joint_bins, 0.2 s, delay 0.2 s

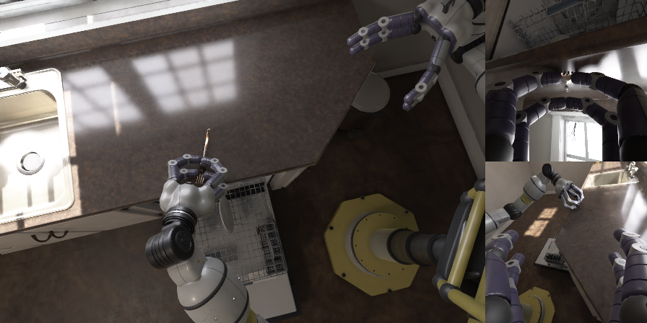R joints 47 49 0 126 100 -82 99, 597 -284 1133, 43 81 -40, 83 -53 -18, 202, tips 29 -117 235, 29 116 235, -29 116 235, -29 -116 235. L joints 75 25 -42 64 -91 82 49, 963 156 940, 23 -70 -68, 95 31 0, 15, tips 29 21 212, 29 -20 211, -29 -10 209, -29 9 209. Torso joints 454. Camera 756 275 1892, 10 -19 -98, -89 -45 0

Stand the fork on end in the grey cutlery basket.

128 128 128 128 128 128 128 255 128 128 128 128 128 128 128 128 128 128 128 128 128 133 130 136 131 130 123 0 129 127 127 128 129 128 128 128 128 128 127 128 128
